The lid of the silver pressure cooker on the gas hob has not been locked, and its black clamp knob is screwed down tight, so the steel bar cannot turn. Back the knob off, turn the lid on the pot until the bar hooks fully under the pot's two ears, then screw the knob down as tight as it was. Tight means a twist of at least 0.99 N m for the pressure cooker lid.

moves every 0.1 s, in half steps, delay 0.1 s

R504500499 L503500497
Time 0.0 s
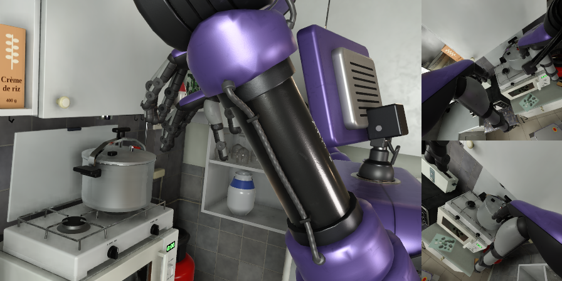C508 R492548533500600500405500531168t526481716i537682718m507683719r478684713l451681680e587506623 L493518469500600500595500469168t526519716i537318718m507317719r478316713l451319680e501469341

Ri499500500m500497500 L504498499
Ri496500500m500466497r500482502l500496502
Ri493500499m501423474r501428488l503461511
Ri492500499m503408433r503398448l510407492
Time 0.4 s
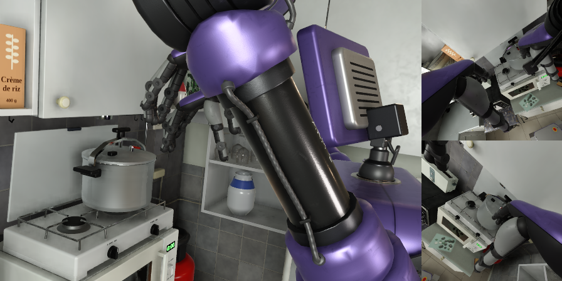C508 R492549533500600500405500531162t526482716i534682718m507658717r478669714l451676682e587507623 L493518469500600500595500469168t526519716i537318718m507317719r478316713l451319680e501469341

Ri494501499m503437427r504418408l513397443
Rm503476451r504464428l508439421
Ri499500500m501495482r501494468l502486441
Rm500499490l500501479
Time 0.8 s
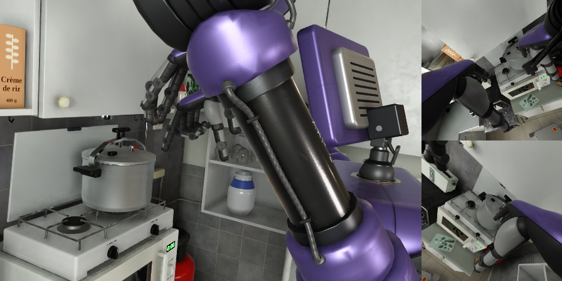C508 R492549533500600500405500531122t526481716i527683717m510577641r482569628l463565630e587506623 L493518469500600500595500469168t526519716i537318718m507317719r478316713l451319680e501469341

Rm500500492r500500496l501500496
Rl501500497
Rr500500496 Lt502499501i500498499
Rr500500497 Lt541473504i502483493m500491499r500498499
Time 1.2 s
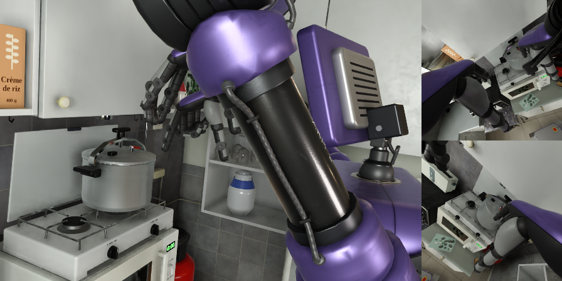C508 R492549533500600500405500531122t526481716i527683717m511576630r483569620l463567608e587507623 L493518469500600500595500469168t526519716i537318718m507317719r478316713l451319680e501469341

Rr500501497l500501498 Lt590422489i504467484m500470495r498482494l497495497
Lt598374455i508448466m500443481r496462484l492490494
Rr500501498l500501499 Lt545353424i507454463m501433466r494452475l485477482
Rr500501499 Lt477379428i505473475m501458474r493455468l483468469
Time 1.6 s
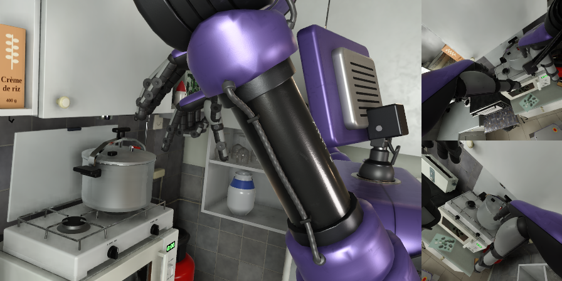C508 R492549533500600500405500531122t526481716i527683717m511576630r483569617l463568605e587507623 L493518469500600500595500470118t635413687i543270692m507268706r475285701l445312676e501469341

L504498499m501482484
Lt480481490i501495495m500491491r498493493l495492491
Lt497504507i502506506m500518515r501509508l498498497
Lt492517521i504519518m500601540r503559534l502523518
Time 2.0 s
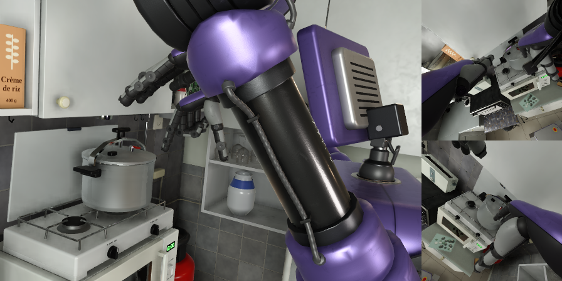C508 R492549533500600500405500531122t526481716i527683717m511576630r483570616l463568604e587507623 L493518469500600500595500469054t603323634i547252673m508234682r469253677l432290656e501469341

Lt477526526i504541532m501677494r509647513l514593525
Lt461532522i502544529m502655413r512666436l527639477
Lt466519510i500531517m501577395r509602393l523607423
Lt481507499i499515507m501512441l518539420
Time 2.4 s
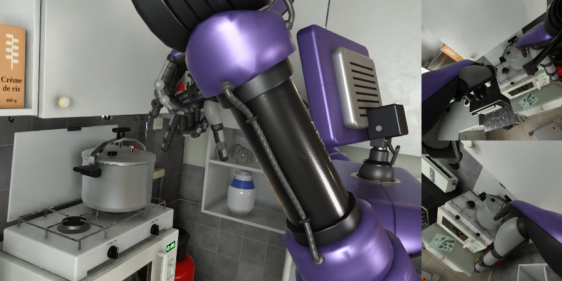C508 R492549533500600500405500531122t526481716i527683717m511576630r483570616l463568604e587507623 L493518469501600499595499469000t569355664i551299709m509428646r482431654l450422657e500469342

Lt495505501i500505502r500498473l504501461
Lt500506502m500499495r500499494
Lt500505503l501499497
Lt504498496i491505503
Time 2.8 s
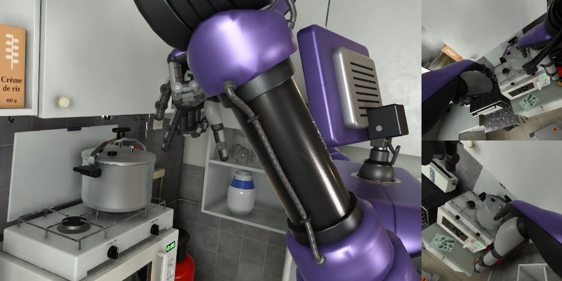C508 R492549533500600500405500531122t526481716i527683717m511576630r483570616l463568604e587507623 L493518469500600500595500469000t559361665i550308712m510430613r483434604l461435597e501469341

Lt500495494i492485493
Lt498495494i494485493
Lt497497496i499485493
Lt498498497i501486492
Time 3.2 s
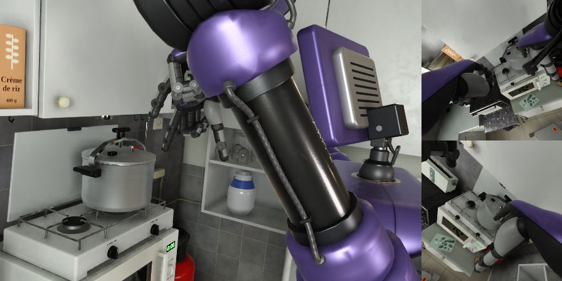C508 R492549533500600500405500531122t526481716i527683717m511576630r483570616l463568604e587507623 L493518469500600500595500469000t558358660i542295707m510429611r483434603l462434596e501469341

Lt499499497i501486492
Lt499499497i501486492
Lt500499497i501487491
Lt500499497i501493495
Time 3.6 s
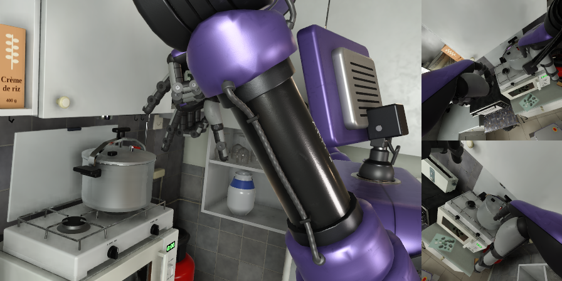C508 R492549533500600500405500531122t526481716i527683717m511576630r483570616l463568604e587507623 L493518469500600500595500469000t557356656i543278698m510429611r483434603l462434596e501469341

Lt500499497i501495496
Lt500499497
Lt500500497i500495496
Lt500500497i500495495
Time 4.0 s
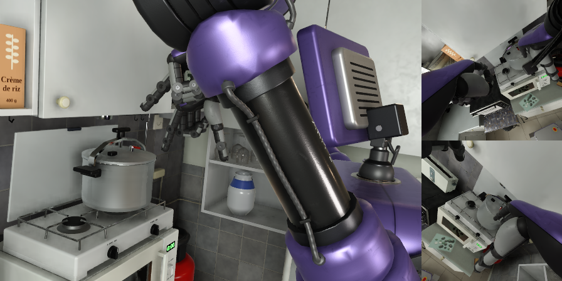C508 R492549533500600500405500531122t526481716i527683717m511576630r483570616l463568604e587507623 L493518469500600500595500469000t557355652i545270691m510429611r483434603l462434596e501469341

Li500495495
Lt499500498i501495495
L504498499i501495495
L507496499
Li500495495
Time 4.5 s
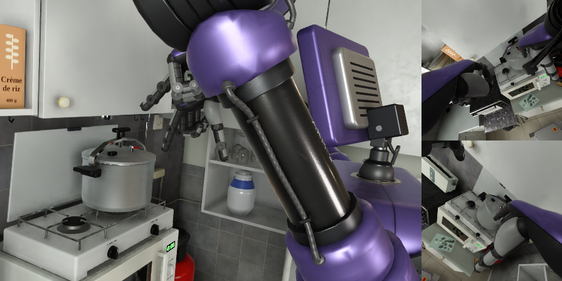C508 R492549533500600500405500531122t526481716i527683717m511576630r483570616l463568604e587507623 L493518469500600500595500469000t556355648i544270691m510429611r483434603l462434596e501469341

Li500494495
Li500494495
Li501495495
Li501495495
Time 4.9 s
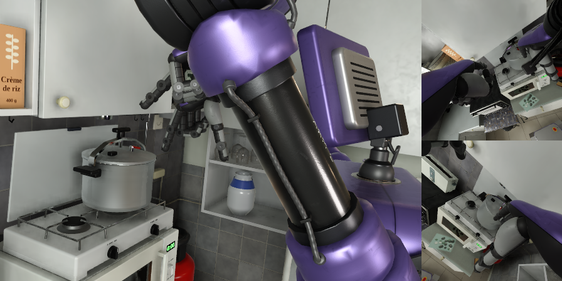C508 R492549533500600500405500531122t526481716i527683717m511576630r483570616l463568604e587507623 L493518469500600500595500469000t556355648i544266688m510429611r483434603l462434596e501469341

R502496499t500503501i500490502 L504500499
R495496497498508504500t500511501i500481502 L494510502503506503500i500495495
R485498497495516507500t500511501i500483501 L481522508507512505500i500495495
R473498497493524511500t500513500i500488500 L469534513510518505500
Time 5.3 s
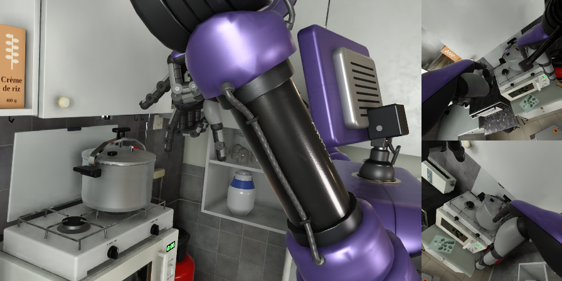C508 R491548533498600499406499535105t526490718i527666720m511576630r483570616l463568604e587506622 L492520470498600501594502466000t556355648i545266688m510429611r483434603l462434596e500470341

R467498499490528513500t500512500i500488500 L461542515512522505500i501495495
R467498502492530515500t500513500i500487500 L457546518512522505500i501495495
R471498506492530515500t500513500i500488500 L460546518512522505500e436564468
R472496508492530515500t500512500i500488500 L460544518514522507500
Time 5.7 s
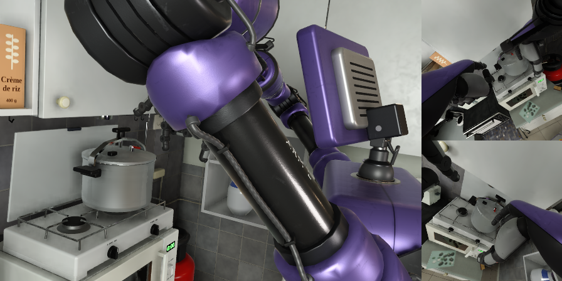C508 R482549533488599494416493555081t526505718i527650719m511576630r483570616l463568604e585505621 L483529474495600508587508452000t556355648i545264686m510429611r483434603l462434596e490478335

R471496509490530516500t500512500i500495500e474498488 L460544518515522508500i500495495
R471498512490530516500t500511500i500495500e475500490 L459546517515522508500
R472500513492530515500t500501500e472504489 L456546516514522507500i500495495
R475500516492530515500t500509500i500485499m500500497r500501497l501501497e471506491 L457548518514522507500i501495495
